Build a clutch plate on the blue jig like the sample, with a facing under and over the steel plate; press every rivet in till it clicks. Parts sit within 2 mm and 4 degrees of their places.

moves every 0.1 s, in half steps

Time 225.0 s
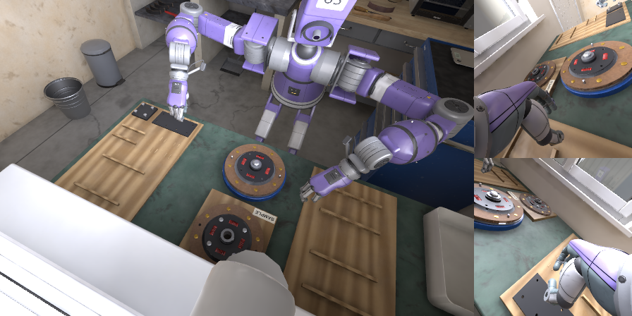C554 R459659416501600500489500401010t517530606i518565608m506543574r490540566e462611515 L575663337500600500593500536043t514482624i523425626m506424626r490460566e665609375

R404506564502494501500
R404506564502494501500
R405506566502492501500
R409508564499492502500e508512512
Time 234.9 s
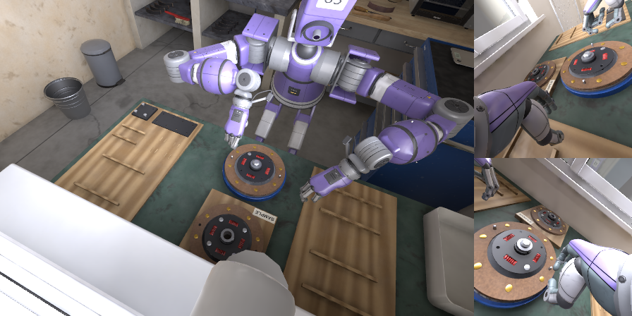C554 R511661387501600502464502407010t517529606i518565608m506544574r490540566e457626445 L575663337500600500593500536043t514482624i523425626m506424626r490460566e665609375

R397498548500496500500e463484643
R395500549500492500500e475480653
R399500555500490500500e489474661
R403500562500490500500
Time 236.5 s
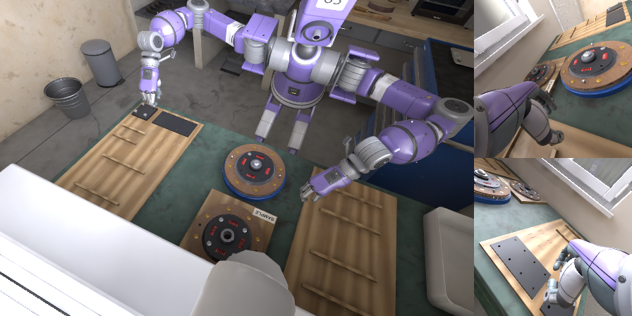C554 R429661436501600500490500401010t517529606i518565608m506544574r490540566e468611522 L575663337500600500593500536043t514482624i523425626m506424626r490460566e665609375

R404512554499488502500e489514488
R410530554500488500500
R429546541502490501500
R455552527500490503500
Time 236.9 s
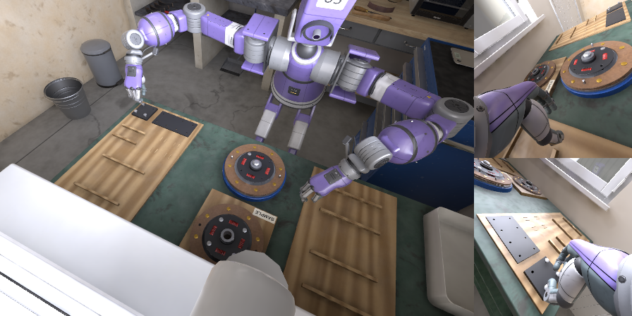C554 R413668445501600499498499400010t517529606i518565608m506544574r490540566e465614519 L575663337500600500593500536043t514482624i523425626m506424626r490460566e665609375

R481546510
R495536503
R500524500
hold
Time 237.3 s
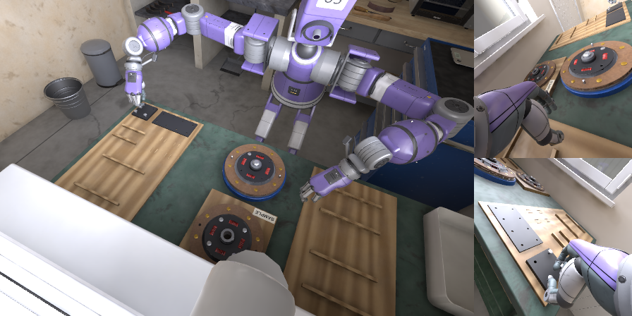C554 R411674446500600499499499400010t517529606i518565608m506544574r490540566e464615517 L575664337500600500593500536043t514482624i523425626m506424626r490460566e665609375

R500502500
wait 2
R499504502500498500500
R500510503
R500514503503498500500
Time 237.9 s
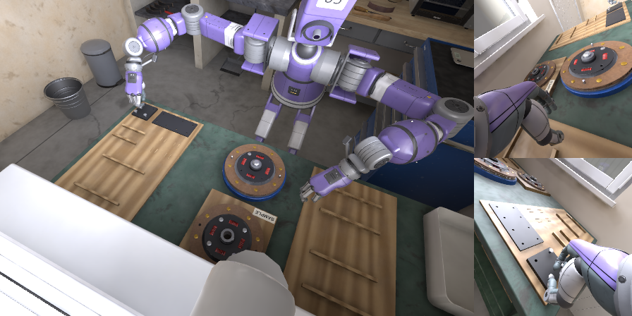C554 R411675446500600499500499400010t517529606i518565608m506544574r490540566e463615517 L575663337500600500593500536043t514482624i523425626m506424626r490460566e665609375

R500512500
R500508500
hold
hold
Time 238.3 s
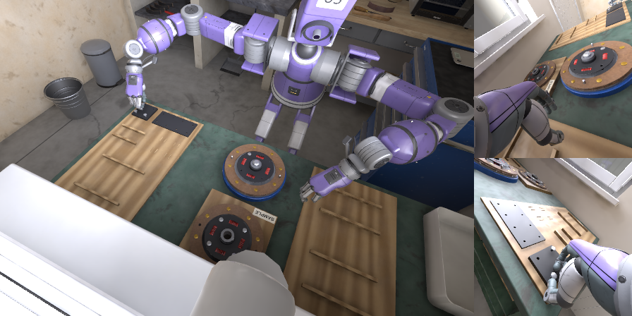C554 R411677447500600501501501400010t517529606i518565608m506544574r490540566e463615516 L575664337500600500593500536043t514482624i523425626m506424626r490460566e665609375

hold
Rt500503500i500497500
Rt500505500i500495500
Ri500495500
Ri501495500
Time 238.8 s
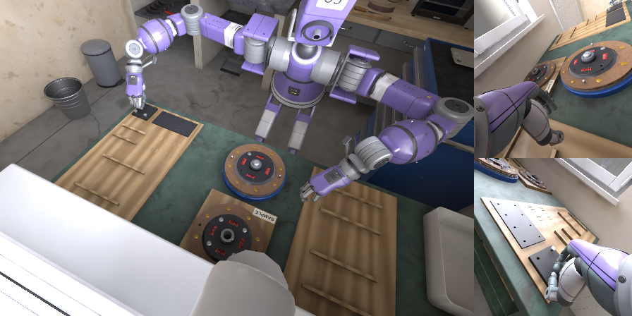C554 R411677447500600501501501400004t518533606i518561608m506544574r490540566e463615516 L575663337500600500593500536043t514482624i523425626m506424626r490460566e665609375

Ri501495500
Rt500499500i500499500
Rt500500499i500499498m500500499
Rt501503498i501497497m500500497r500500497
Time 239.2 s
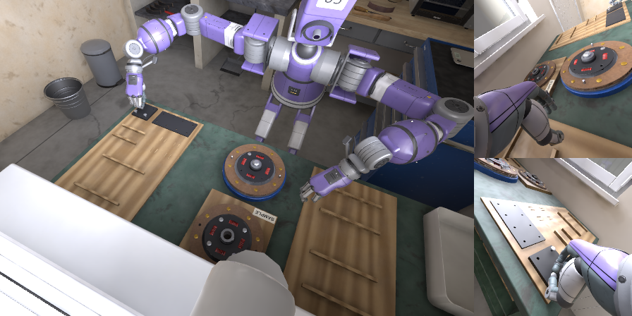C554 R411677447500600501501501400003t517533606i518558608m506544574r490540566e463615516 L575663337500600500593500536043t514482624i523425626m506424626r490460566e665609375

R500498500t501504498i501496498
R500490500t500504498i500496499m500500497r500500497
R500482500t500502500i500498500m500500497r500500497
R500470500t500503499i500497500m500500497
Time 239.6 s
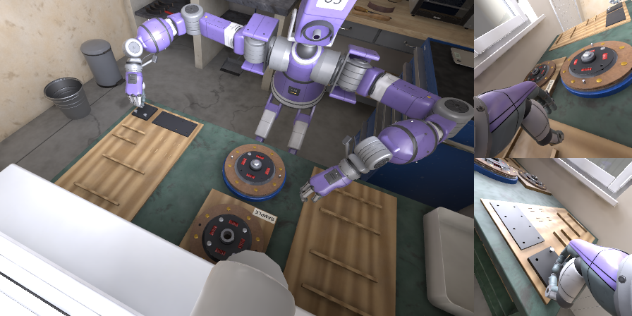C554 R411675447500600501501501400001t518534605i519556607m506544570r490541562e463615517 L575664337500600500593500536043t514482624i523425626m506424626r490460566e665609375

R501458498m500500497r500501498
R505438497t500504499m500500497r500501498
R518426489i501496499
R547434474
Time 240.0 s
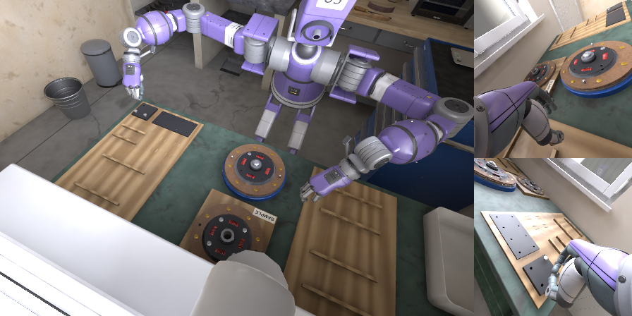C554 R413663446500600500501500400000t518535606i519556608m507544566r490542559e464614518 L575663337500600500593500536043t514482624i523425626m506424626r490460566e665609375

R575450457e514494518
R593472446500504500500e516500522
R596490446500508500500
R598496443498510499500
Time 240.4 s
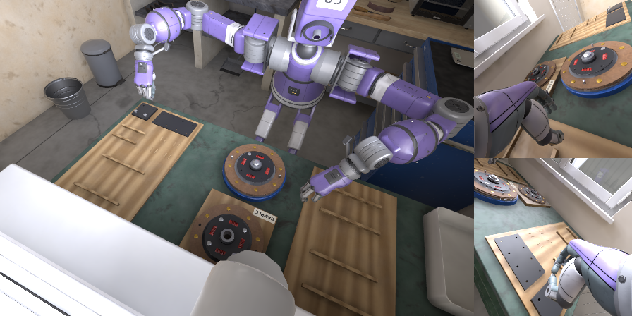C554 R430656436499600501498501400000t518535606i519556609m507544566r490542559e467612522 L575663337500600500593500536043t514482624i523425626m506424626r490460566e665608375

R601502442500510497500
R598500443500508497500
R598500443498508499500
R598500443498510499500
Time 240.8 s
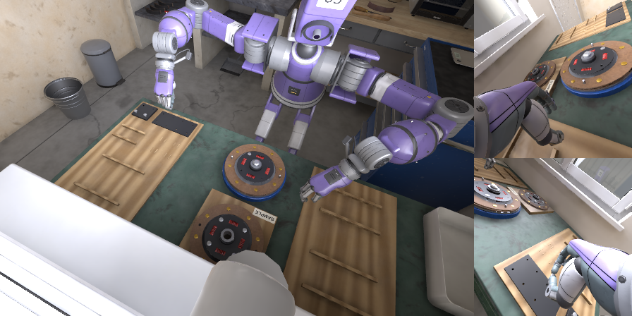C554 R450657424500600501492501400000t518535606i519556609m507544566r490542559e466610520 L575664337500600500593500536043t514482624i523425626m506424626r490460566e665608375

R600500444501510498500e472510459
R600500444501510498500e464520444
R600498441498510499500
R597498441498510499500
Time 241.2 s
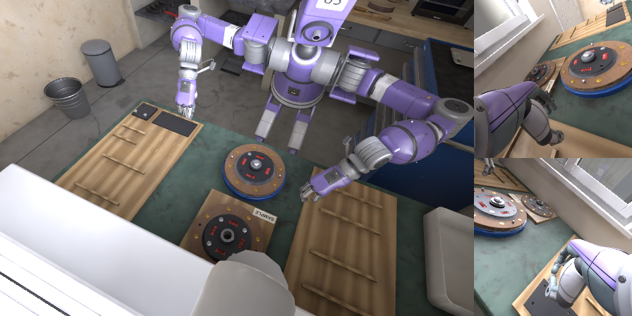C554 R471656412500600501485501401000t518535606i519556609m507544566r490542559e459613509 L575663337500600500593500536043t514482624i523425626m506424626r490460566e665609375

R597500438500510497500
R591500433501510498500
R588500431500508500500e473536352
R593500433500508500500e488530341
